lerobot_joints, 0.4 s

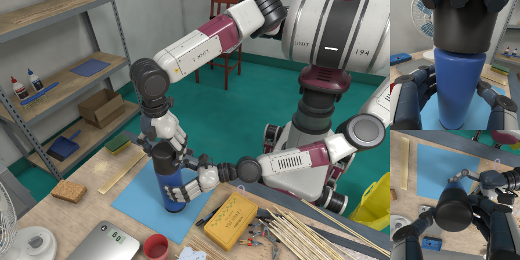R joints 122 -17 -47 64 -129 73 40, 664 -305 252, 1 0 -100, -33 94 0, 67, tips 0 -45 144, 23 32 146, 0 39 146, -23 32 146. L joints 63 -12 100 43 15 -4 -50, 665 -300 135, 51 -84 -15, -85 -52 0, 68, tips 0 46 145, 23 -38 147, 0 -40 146, -23 -39 146. Torso joints 204. Camera 1009 40 749, -62 -43 -66, -51 86 -7
{"right_j1.pos": 121.9, "right_j2.pos": -16.6, "right_j3.pos": -46.8, "right_j4.pos": 63.5, "right_j5.pos": -129.4, "right_j6.pos": 73.4, "right_j7.pos": 39.5, "right_grip.pos": 53, "right_thumb_x.pos": 0.0, "right_thumb_y.pos": -45.0, "right_thumb_z.pos": 144.5, "right_index_x.pos": 23.0, "right_index_y.pos": 32.1, "right_index_z.pos": 146.1, "right_middle_x.pos": 0.0, "right_middle_y.pos": 39.5, "right_middle_z.pos": 146.1, "right_ring_x.pos": -23.0, "right_ring_y.pos": 32.5, "right_ring_z.pos": 146.3, "left_j1.pos": 62.8, "left_j2.pos": -12.5, "left_j3.pos": 100.5, "left_j4.pos": 43.2, "left_j5.pos": 15.1, "left_j6.pos": -3.8, "left_j7.pos": -50.2, "left_grip.pos": 54, "left_thumb_x.pos": 0.0, "left_thumb_y.pos": 45.6, "left_thumb_z.pos": 144.7, "left_index_x.pos": 23.0, "left_index_y.pos": -38.5, "left_index_z.pos": 146.7, "left_middle_x.pos": 0.0, "left_middle_y.pos": -39.7, "left_middle_z.pos": 146.4, "left_ring_x.pos": -23.0, "left_ring_y.pos": -39.4, "left_ring_z.pos": 146.3, "t1.pos": 203.9}

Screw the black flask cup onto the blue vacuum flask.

{"right_j1.pos": 120.7, "right_j2.pos": -16.8, "right_j3.pos": -48.2, "right_j4.pos": 62.3, "right_j5.pos": -128.4, "right_j6.pos": 74.4, "right_j7.pos": 89.9, "right_grip.pos": 41, "right_thumb_x.pos": 0.0, "right_thumb_y.pos": -19.0, "right_thumb_z.pos": 139.9, "right_index_x.pos": 23.0, "right_index_y.pos": 18.8, "right_index_z.pos": 143.5, "right_middle_x.pos": 0.0, "right_middle_y.pos": 26.0, "right_middle_z.pos": 144.4, "right_ring_x.pos": -23.0, "right_ring_y.pos": 18.0, "right_ring_z.pos": 143.5, "left_j1.pos": 62.8, "left_j2.pos": -12.4, "left_j3.pos": 100.8, "left_j4.pos": 43.4, "left_j5.pos": 15.1, "left_j6.pos": -3.5, "left_j7.pos": -50.3, "left_grip.pos": 42, "left_thumb_x.pos": 0.0, "left_thumb_y.pos": 20.2, "left_thumb_z.pos": 140.8, "left_index_x.pos": 23.0, "left_index_y.pos": -24.0, "left_index_z.pos": 144.6, "left_middle_x.pos": 0.0, "left_middle_y.pos": -25.2, "left_middle_z.pos": 144.5, "left_ring_x.pos": -23.0, "left_ring_y.pos": -24.9, "left_ring_z.pos": 144.3, "t1.pos": 202.9}
